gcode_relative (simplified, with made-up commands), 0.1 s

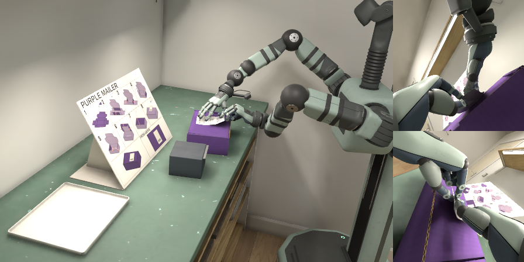R 609 -84 60, 18 15 -97, 57 79 23, 29, tips 50 71 62, 19 102 98, 3 124 91, -13 113 90. L 576 -28 94, 88 -2 -48, -48 -10 -87, 0, tips 13 -35 104, 15 -43 105, 5 -38 52, -9 -36 47. Base. Camera 644 1463 699, 2 -91 -41, -100 -5 7

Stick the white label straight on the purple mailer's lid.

T1 G91 G1 X0.5 Y-0.3 Z-1.1 A0.0 B0.0 C0.0 S29.4
T1 M100 (index) 1.6 1.5 -0.9
T2 G91 G1 X-0.2 Y-0.3 Z0.1
M100 (base) -0.2 0.2 0.0
